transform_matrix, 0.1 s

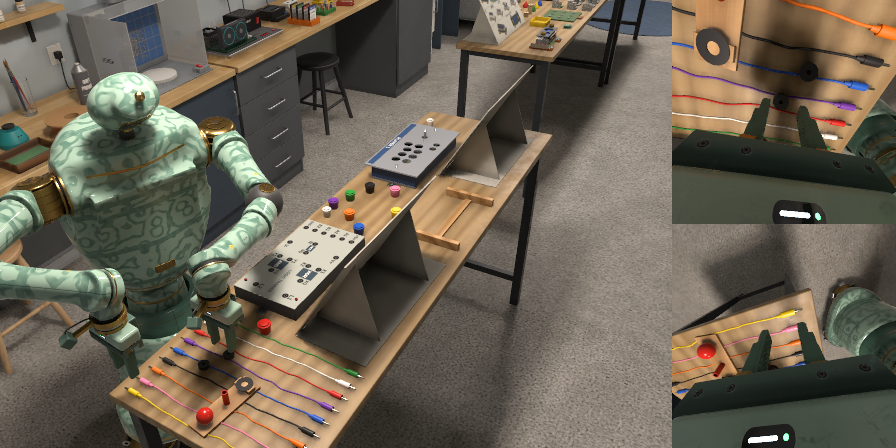R 554 -245 92, 0 0 -100, -96 -27 0, 38. L 582 -39 51, -1 0 -100, -94 -33 1, 38. Base. Camera 1557 -405 1035, -67 48 -56, 61 79 -5
right matrix: 0.273 -0.962 0.004 0.554 -0.962 -0.273 0.003 -0.245 -0.001 -0.005 -1.000 0.092; gripper: 0.038
left matrix: 0.332 -0.943 -0.007 0.582 -0.943 -0.332 -0.004 -0.039 0.001 0.008 -1.000 0.051; gripper: 0.038
base: 0.000 0.000 0.000

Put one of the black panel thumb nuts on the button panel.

right matrix: 0.273 -0.962 0.004 0.554 -0.962 -0.273 0.003 -0.245 -0.001 -0.005 -1.000 0.091
left matrix: 0.333 -0.943 -0.007 0.585 -0.943 -0.333 -0.003 -0.034 0.000 0.007 -1.000 0.048
